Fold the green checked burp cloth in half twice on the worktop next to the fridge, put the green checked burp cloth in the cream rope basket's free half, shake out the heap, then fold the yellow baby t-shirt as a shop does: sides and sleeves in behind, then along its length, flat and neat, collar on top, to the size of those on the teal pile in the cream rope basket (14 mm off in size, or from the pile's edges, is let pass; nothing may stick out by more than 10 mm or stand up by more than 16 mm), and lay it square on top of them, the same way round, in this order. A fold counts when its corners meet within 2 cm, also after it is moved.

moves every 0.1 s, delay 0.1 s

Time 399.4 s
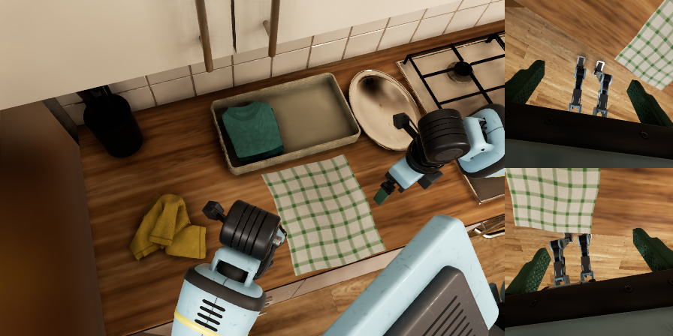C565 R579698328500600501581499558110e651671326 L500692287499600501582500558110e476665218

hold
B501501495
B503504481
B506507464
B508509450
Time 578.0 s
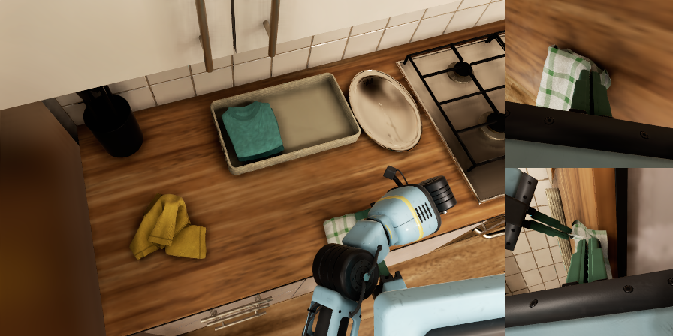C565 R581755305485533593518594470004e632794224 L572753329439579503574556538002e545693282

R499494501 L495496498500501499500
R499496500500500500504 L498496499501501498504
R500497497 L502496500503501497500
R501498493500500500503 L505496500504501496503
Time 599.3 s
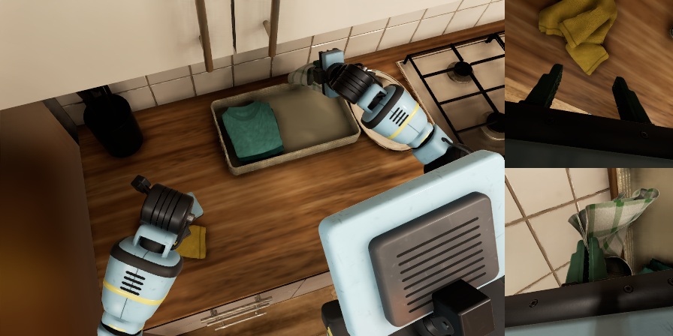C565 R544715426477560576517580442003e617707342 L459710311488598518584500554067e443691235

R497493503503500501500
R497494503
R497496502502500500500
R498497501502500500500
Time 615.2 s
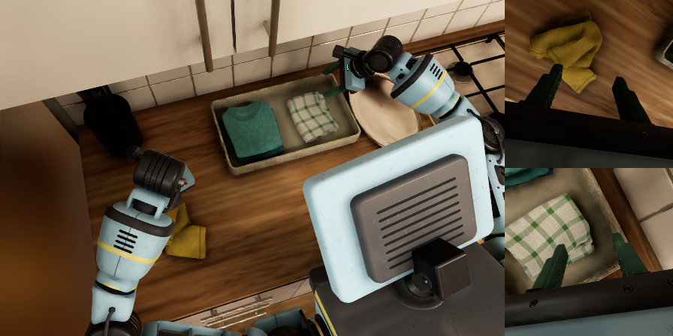C565 R553736425448583521498474597059e637711363 L454710327488598518584500554067e438691252

hold
R500500500
hold
R499501500500500500497
R498502500501499498500
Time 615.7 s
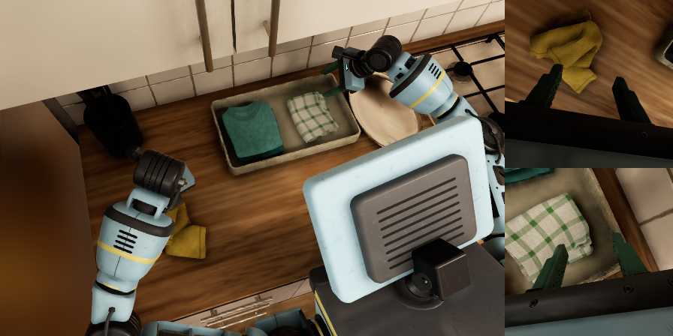C565 R552736425448583520496474596059e636711363 L454710327488598518584500554067e438691252

R497504500501498495494
R495507500501497492500
R494510501502497489494
R494511501502497489500
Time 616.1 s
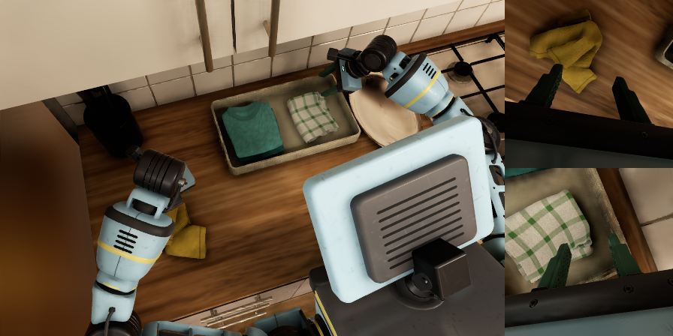C565 R551738425453586520491473596050e632710363 L454710327488598518584500554067e438691252

R495511501502497489494
R497512500502496489500
R497513500502496489500
R497514501501498493500
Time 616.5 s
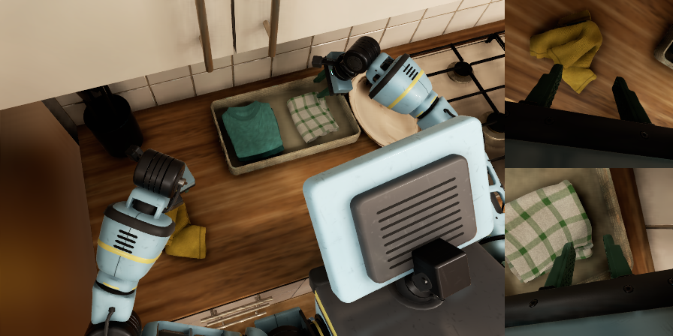C565 R549743426467592521481472594038e621708361 L454710327488598518584500554067e438691252

R497514501
R498514501
R498512500e501502500
R499509500e500501501
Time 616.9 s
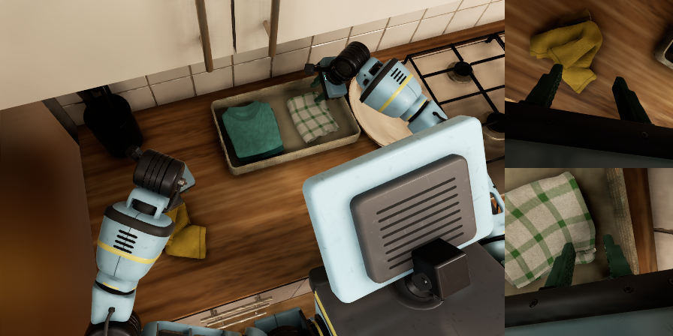C565 R548750426472594521478473594038e617710360 L454710327488598518584500554067e438691252

R500505500
R500504500
R500501500
hold
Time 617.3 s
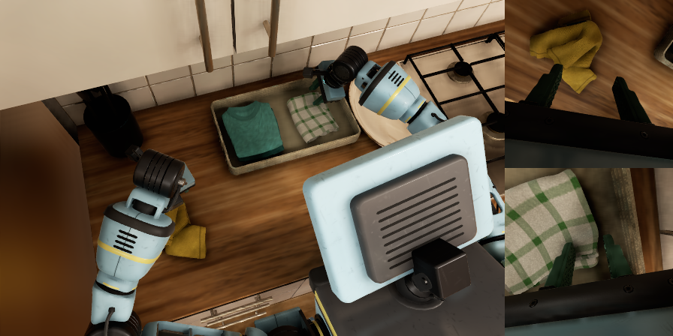C565 R547753426472594521478473594038e617710361 L454710327488598518584500554067e438691252

R500500500500500500492
hold
R500500500500500500493
hold
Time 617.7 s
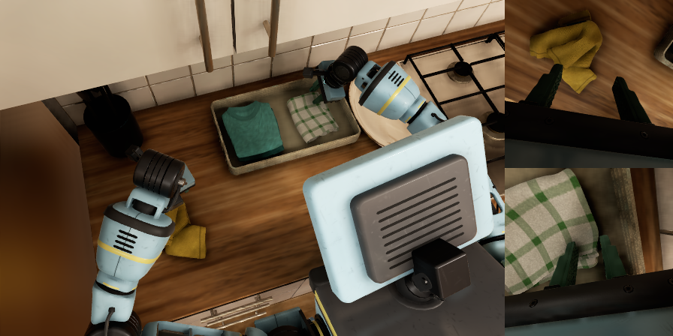C565 R547753426472594521478473594030e617710361 L454710327488598518584500554067e438691252

hold
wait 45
R500500500500500500492
hold
hold
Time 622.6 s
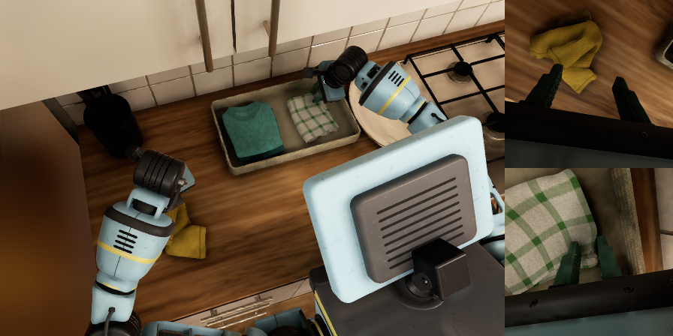C565 R547753426472594521478473594019e617710361 L454710327488598518584500554067e438691252

R500500500500500500497
hold
hold
R500500500500500500493
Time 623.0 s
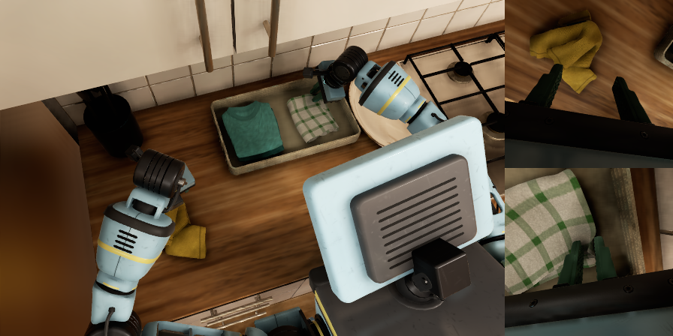C565 R547753426472594521478473594016e617710361 L454710327488598518584500554067e438691252

hold
hold
hold
R500500500500500500497
hold
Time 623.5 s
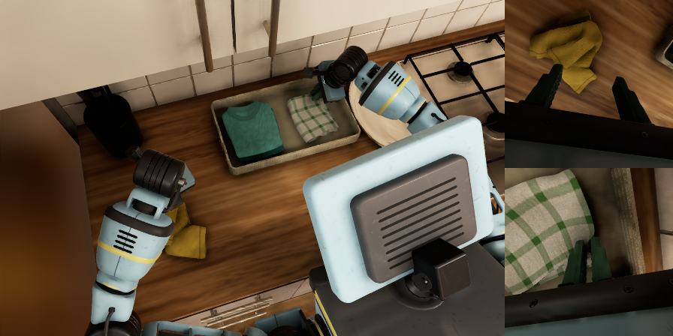C565 R547753426472594521478473594003e617710361 L454710327488598518584500554067e438691252

R500500500500500500497
hold
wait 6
R501499500
R503499500
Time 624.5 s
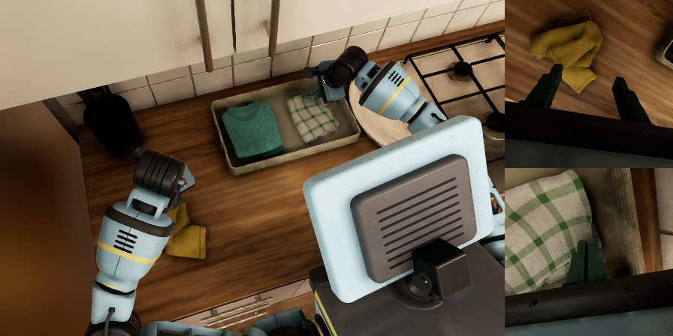C565 R547753426472594521478472594002e617710361 L454710327488598518584500554067e438691252

R504498501500500499500
R505498501
R505499501
R505500502499500500500
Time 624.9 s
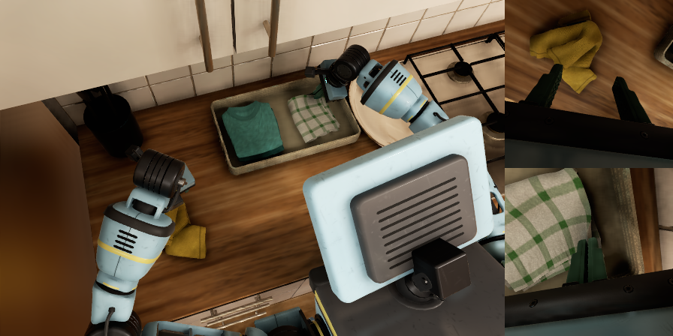C565 R549752426473594521478473594002e618710361 L454710327488598518584500554067e438691252

R505500502
R505500501
R505501502
R504501501
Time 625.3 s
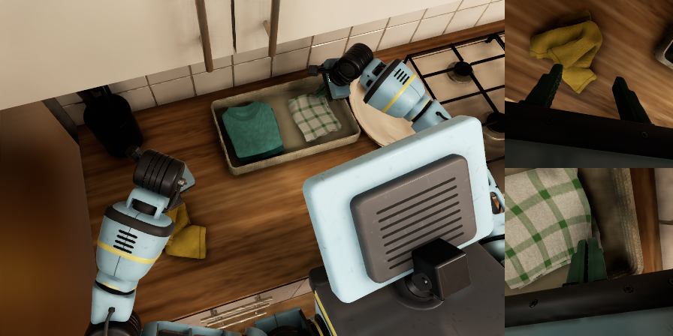C565 R551752427473594520478473594002e620710361 L454710327488598518584500554067e438691252

R503501501
hold
R501500500
R501500500
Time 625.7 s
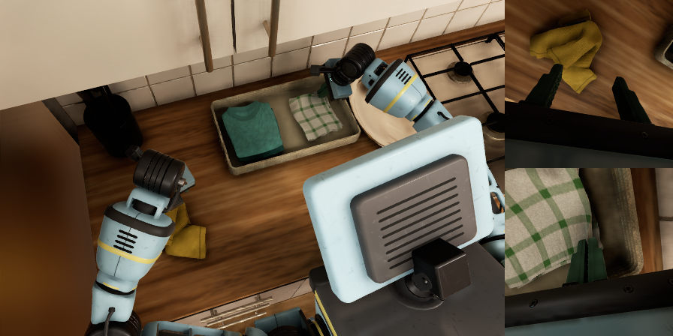C565 R552752427473594520478473594002e621710361 L454710327488598518584500554067e438691252

hold
hold
hold
hold
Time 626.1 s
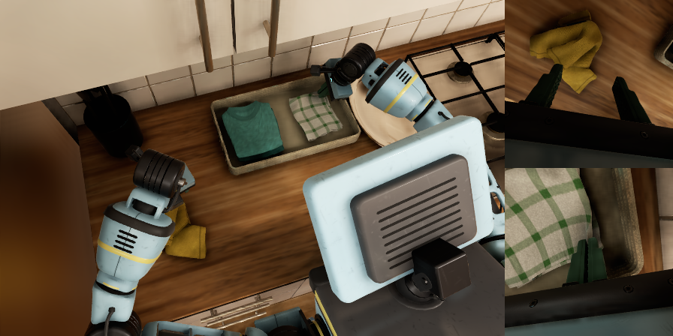C565 R553752427473594520478473594002e621710361 L454710327488598518584500554067e438691252

hold
R499497502500500500526
R498495503
R498493502
